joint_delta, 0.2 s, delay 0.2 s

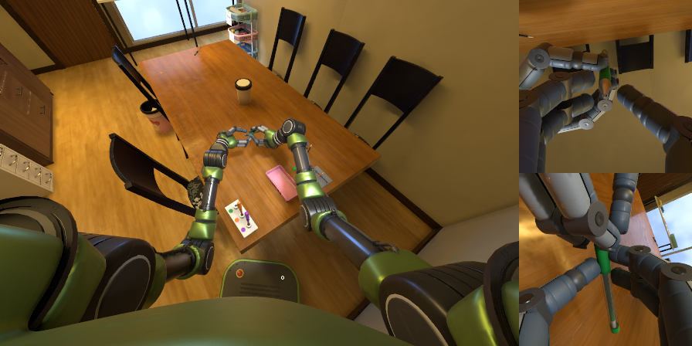R joints -14 33 72 35 -88 -25, 730 94 123, 53 80 -28, 47 -1 88, 5, tips 0 -12 145, 12 9 147, -12 10 146. L joints -1 7 102 5 -24 -119, 707 122 140, 71 -63 -33, 71 67 24, 19, tips 0 19 146, 12 -17 146, -12 -17 146. Torso joints 519. Base. Camera 104 7 741, 54 5 -84, 9 -100 0

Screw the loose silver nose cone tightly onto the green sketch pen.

R500500500500500500495t500514494i500487494m500488495 L517482532535484468499t500499499i500500500m500500500 B500500500
